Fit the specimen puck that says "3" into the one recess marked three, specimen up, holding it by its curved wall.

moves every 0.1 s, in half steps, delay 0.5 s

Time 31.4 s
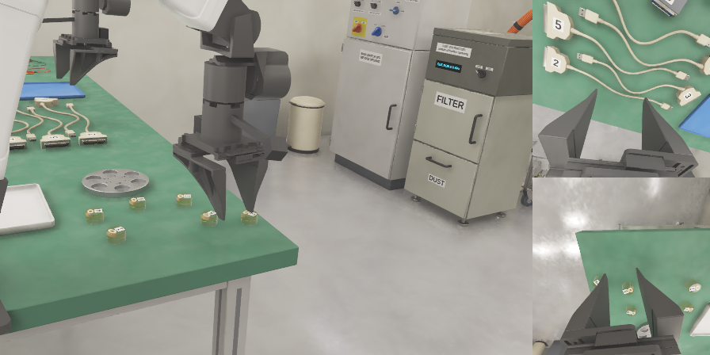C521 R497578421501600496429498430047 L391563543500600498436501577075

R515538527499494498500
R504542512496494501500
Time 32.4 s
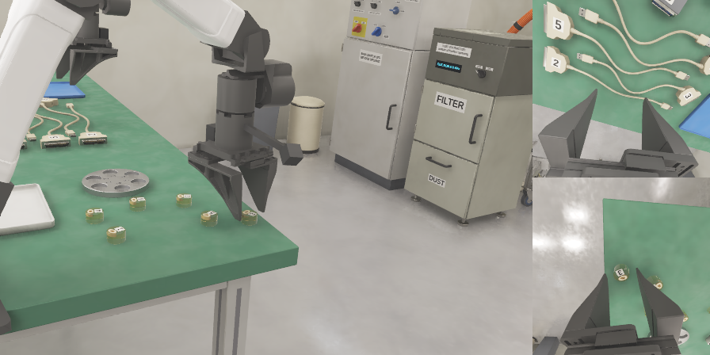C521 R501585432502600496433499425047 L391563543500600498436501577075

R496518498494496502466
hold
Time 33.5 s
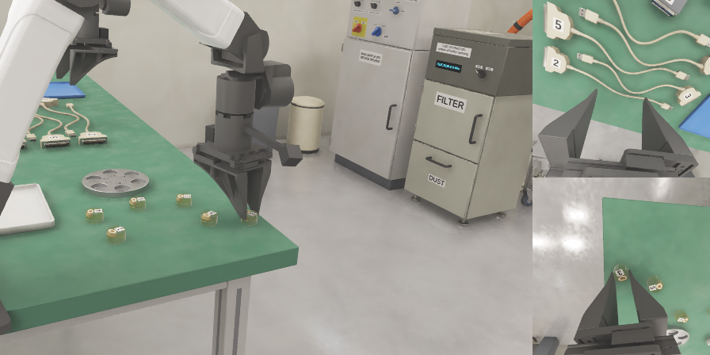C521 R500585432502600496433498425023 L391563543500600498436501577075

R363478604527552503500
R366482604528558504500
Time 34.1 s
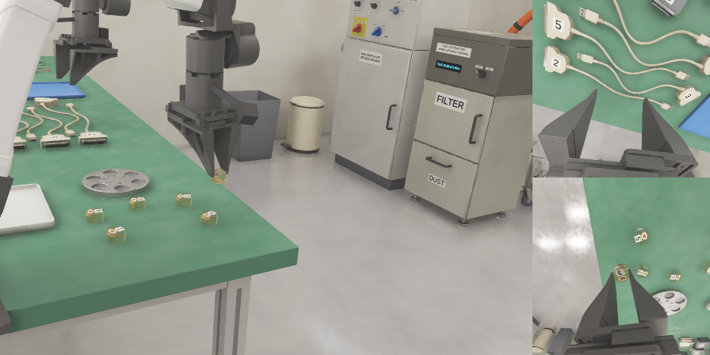C521 R485573445502600503425504434023 L391563543500600498436501577075

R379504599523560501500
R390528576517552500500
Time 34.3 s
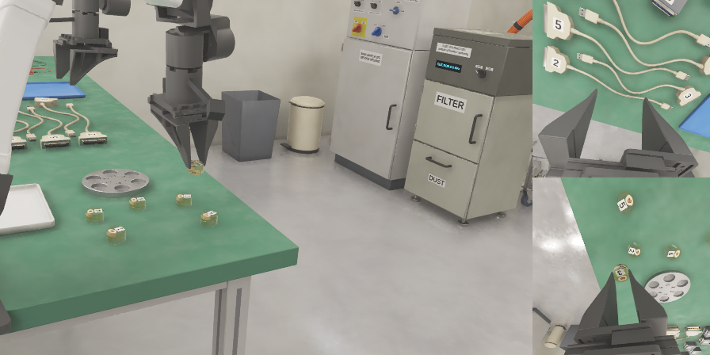C521 R475573452501600507419505442023 L391563543500600498436501577075

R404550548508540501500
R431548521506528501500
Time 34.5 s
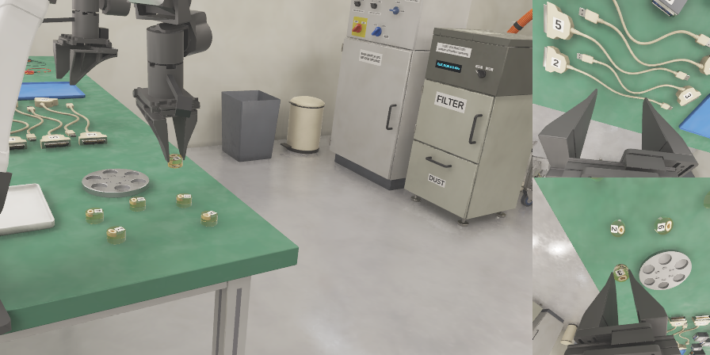C521 R466573458502599511413507452023 L391563543500600498436501577075

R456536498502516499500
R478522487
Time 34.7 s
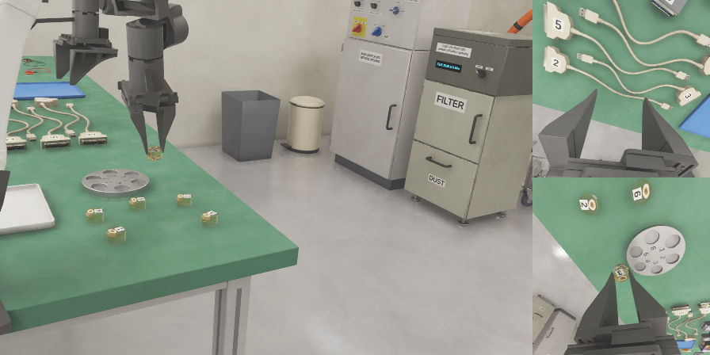C521 R456572464503599515408508462023 L391563543500600498436501577075

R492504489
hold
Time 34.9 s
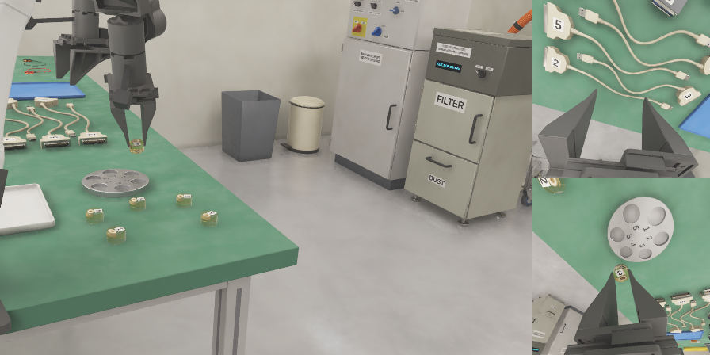C521 R445573471504598520404509473023 L391563543500600498436501577075

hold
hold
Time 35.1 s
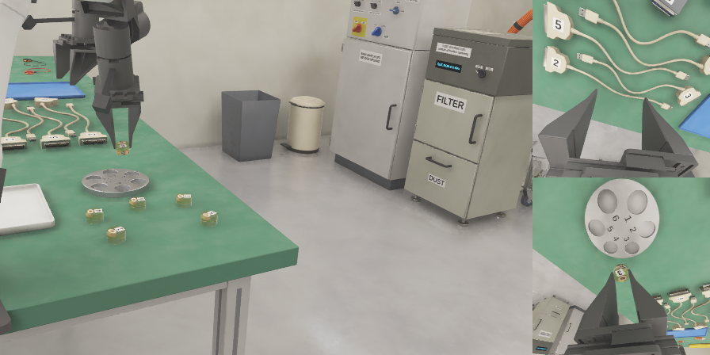C521 R442576472504598520403509476023 L391563543500600498436501577075

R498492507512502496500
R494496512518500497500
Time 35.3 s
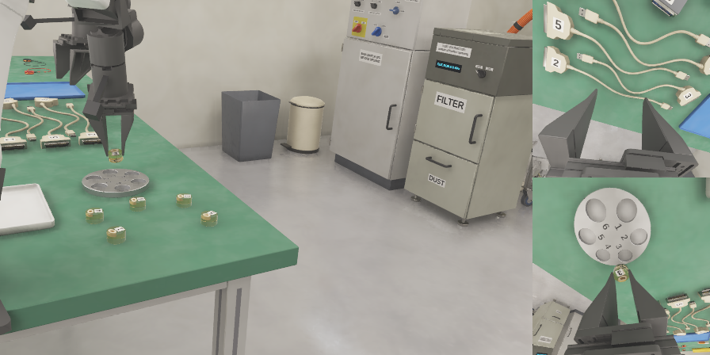C521 R440578469504598518403508477023 L391563543500600498436501577075

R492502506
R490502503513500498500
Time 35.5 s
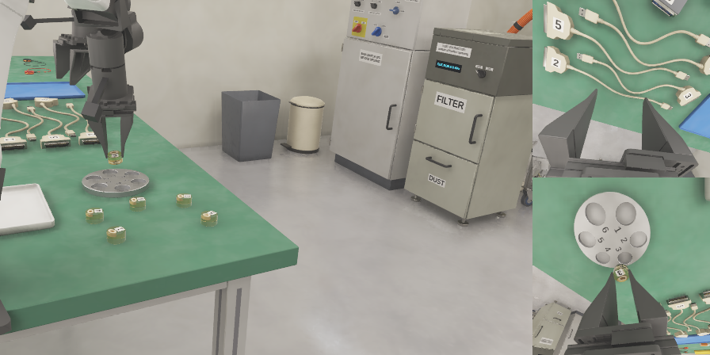C521 R440579469504598518403508478023 L391563543500600498436501577075

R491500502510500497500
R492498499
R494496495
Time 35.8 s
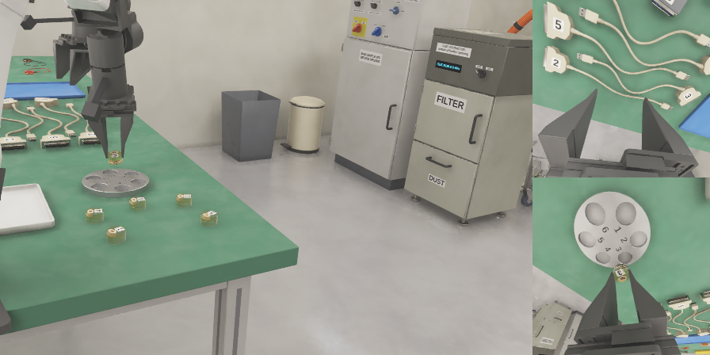C521 R440579469504598518403508478023 L391563543500600498436501577075

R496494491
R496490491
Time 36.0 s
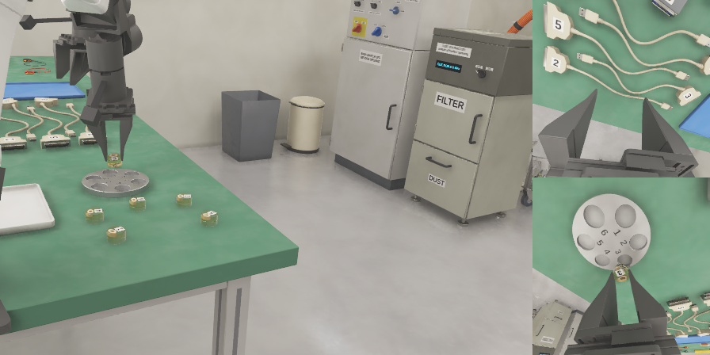C521 R439580469504598519403509478023 L391563543500600498436501577075

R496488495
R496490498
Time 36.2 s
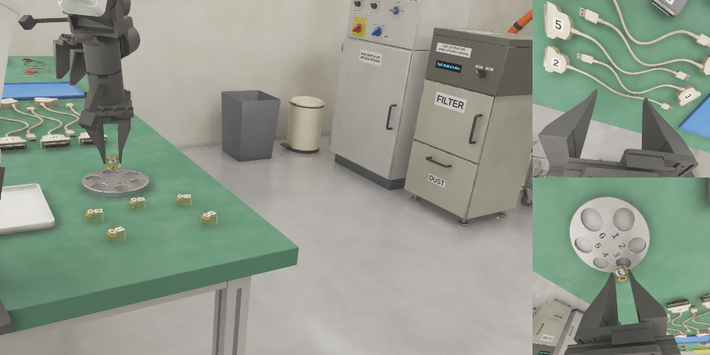C521 R439581468504598520403509478023 L391563543500600498436501577075

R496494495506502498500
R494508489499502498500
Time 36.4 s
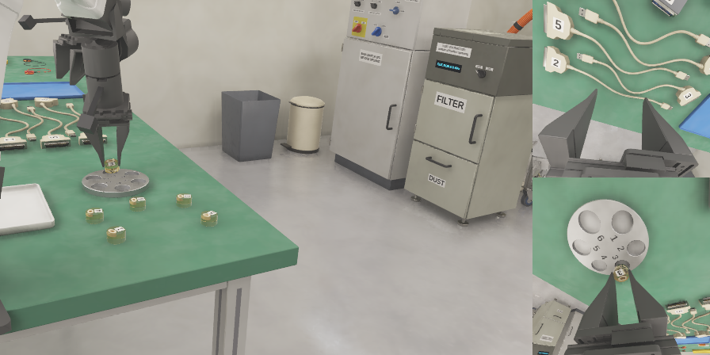C521 R438582467504598520403509477023 L391563543500600498436501577075

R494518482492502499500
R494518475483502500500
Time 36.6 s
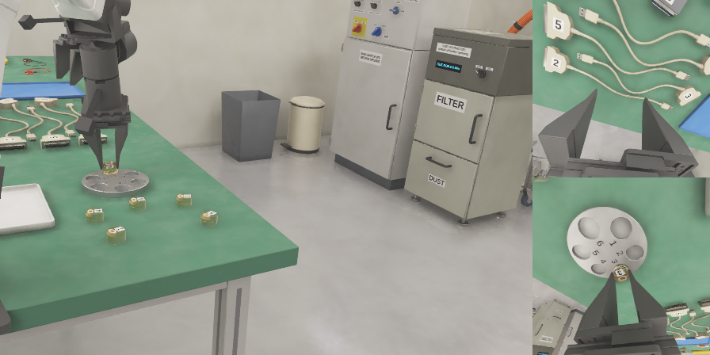C521 R438583466504598520403509477023 L391563543500600498436501577075

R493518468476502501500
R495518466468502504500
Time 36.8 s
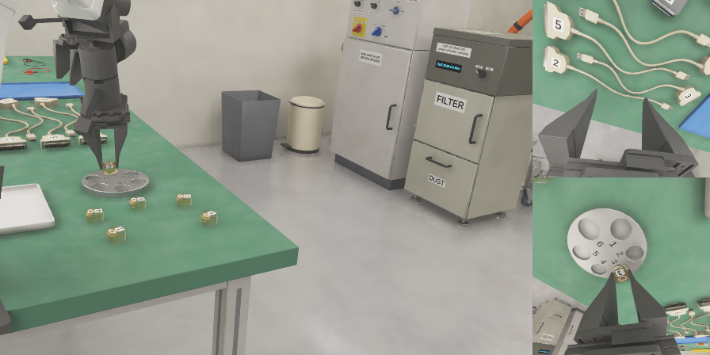C521 R438583466504598521403509477023 L391563543500600498436501577075

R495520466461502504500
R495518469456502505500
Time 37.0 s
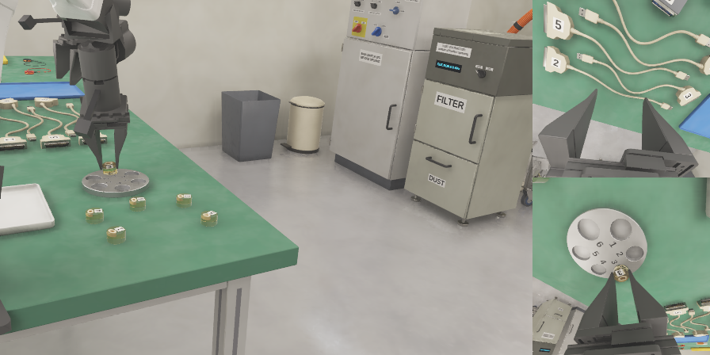C521 R438583466505597522403510478023 L391563543500600498436501577075

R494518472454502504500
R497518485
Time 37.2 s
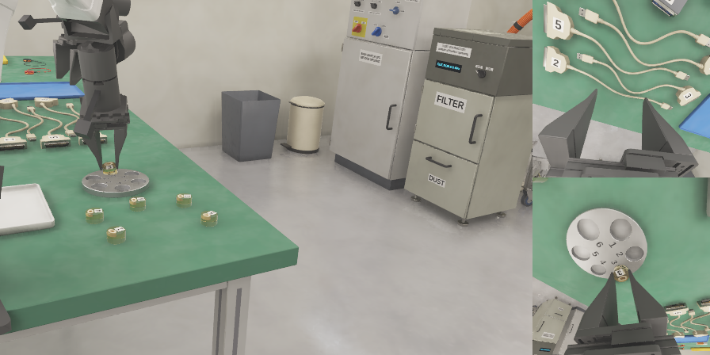C521 R438583466505598522403510477023 L391563543500600498436501577075

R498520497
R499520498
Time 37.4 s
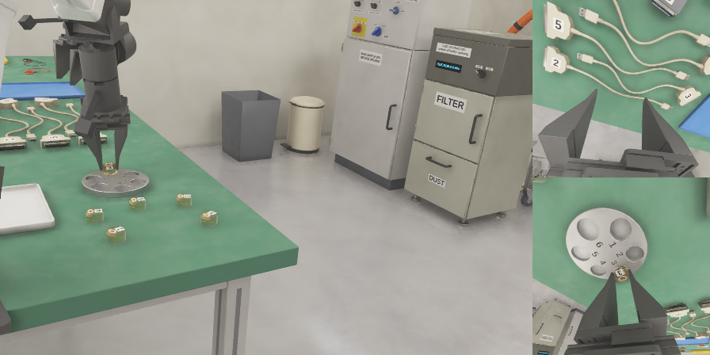C521 R438584466504598519403509477023 L391563543500600498436501577075

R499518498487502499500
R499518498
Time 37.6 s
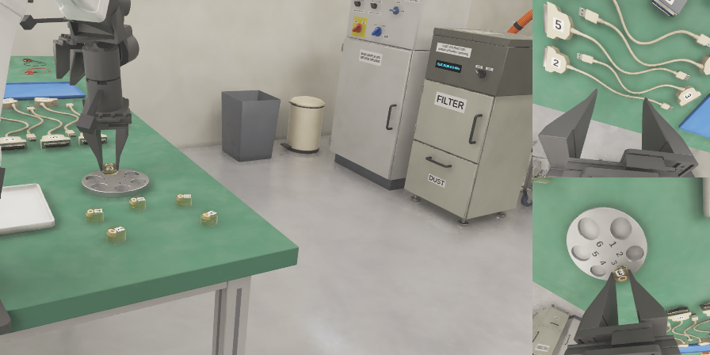C521 R438584466503599512403506477023 L391563543500600498436501577075

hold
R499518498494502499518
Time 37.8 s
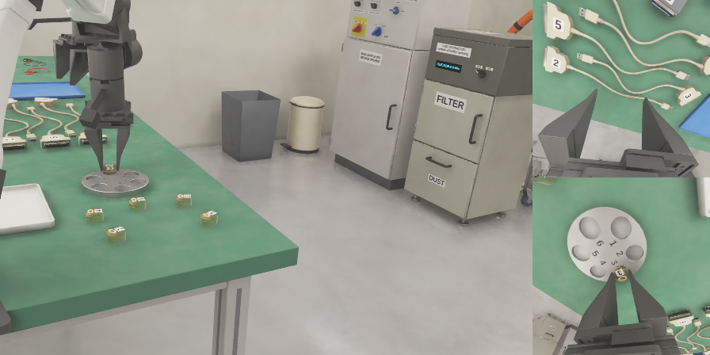C521 R438584466502600505403503476023 L391563543500600498436501577075

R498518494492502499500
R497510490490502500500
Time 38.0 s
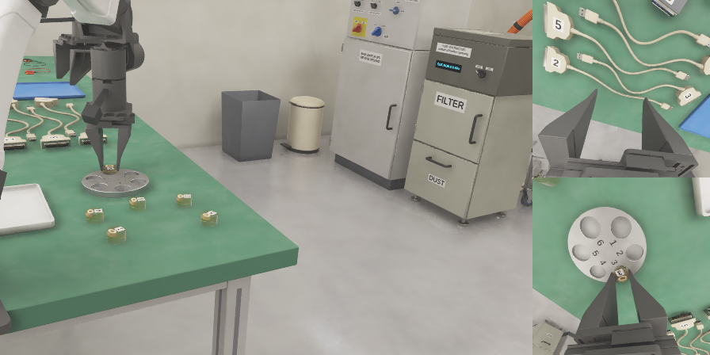C521 R438584466502600500403502476023 L391563543500600498436501577075

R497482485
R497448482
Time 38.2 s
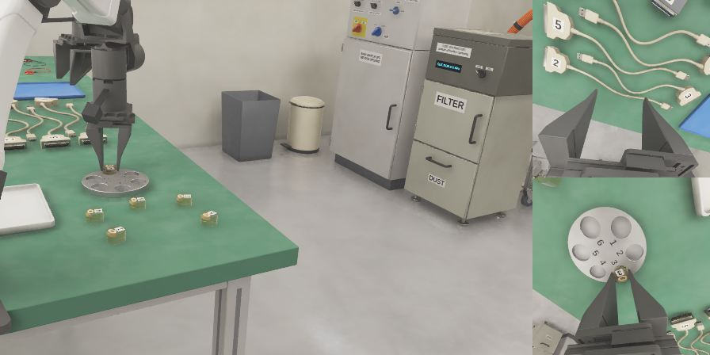C521 R438584466502600500403502476023 L391563543500600498436501577075

R502410486496504498500
R507378490502506499500
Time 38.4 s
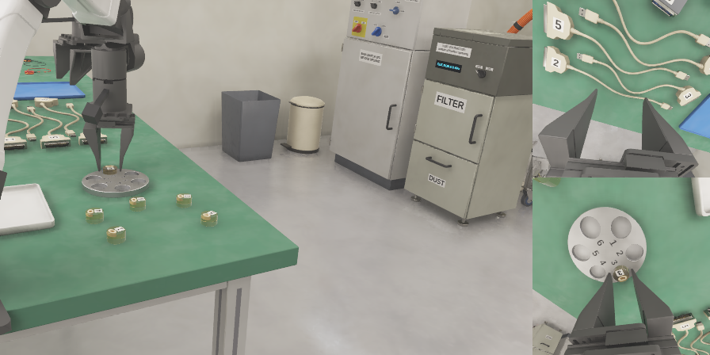C521 R438584466502600500403502476041 L391563543500600498436501577075

R510362490
R508364487
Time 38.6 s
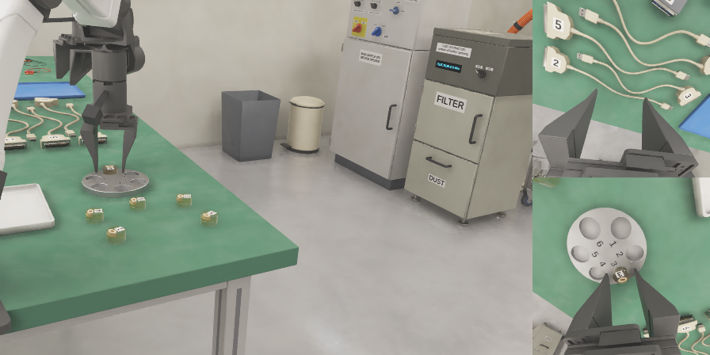C521 R438585466502600499403501476041 L391563543500600498436501577075

R506396491
R505438496499504498500
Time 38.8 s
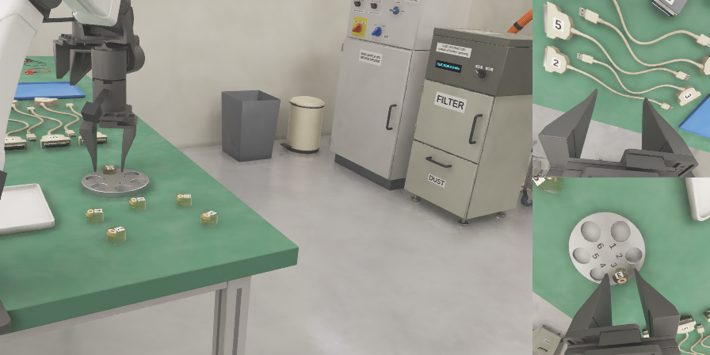C521 R438583465501600497403500476041 L391563543500600498436501577075

R505470494
R505490494
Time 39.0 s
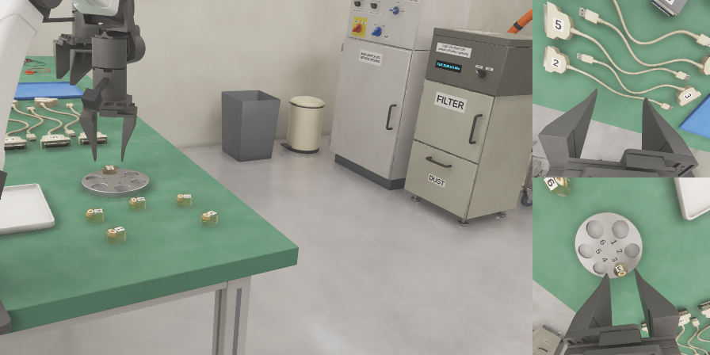C521 R438577465501600497403500477041 L391563543500600498436501577075

hold
hold
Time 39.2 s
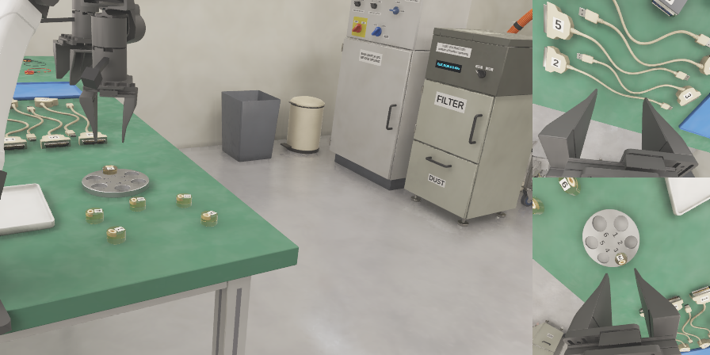C521 R439569467502600499403501477041 L391563543500600498436501577075

hold
hold
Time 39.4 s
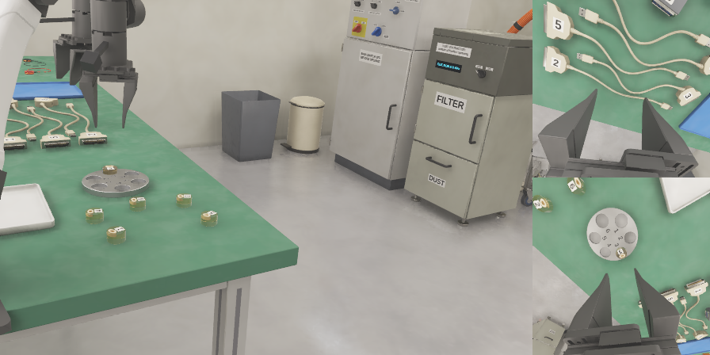C521 R439564467502600500403502477041 L391563543500600498436501577075

hold
hold
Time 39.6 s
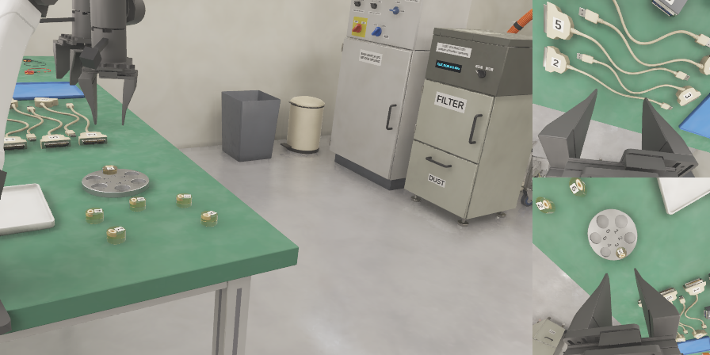C521 R439563466502600500403502477041 L391563543500600498436501577075

hold
hold
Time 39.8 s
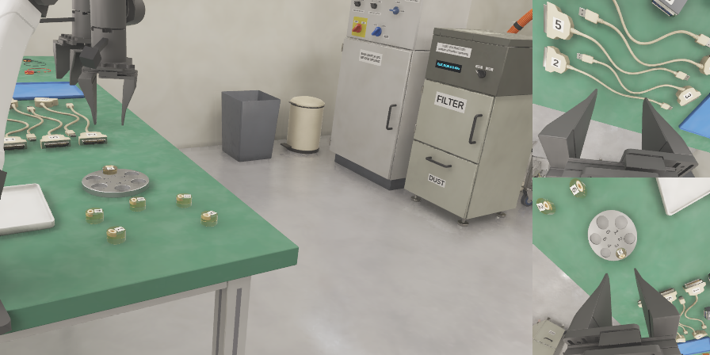C521 R439563466502600499403501477041 L391563543500600498436501577075

hold
hold
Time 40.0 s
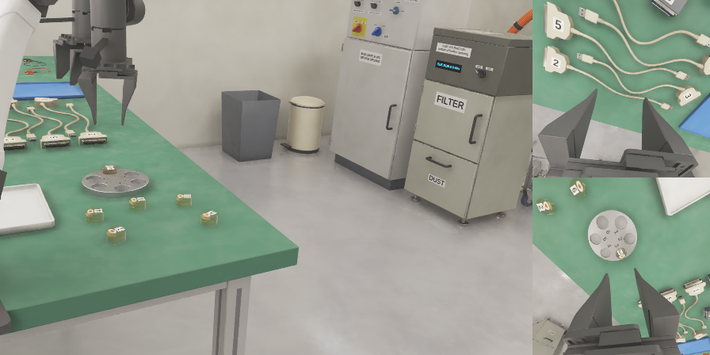C521 R439563466502600499403501477041 L391563543500600498436501577075

hold
hold
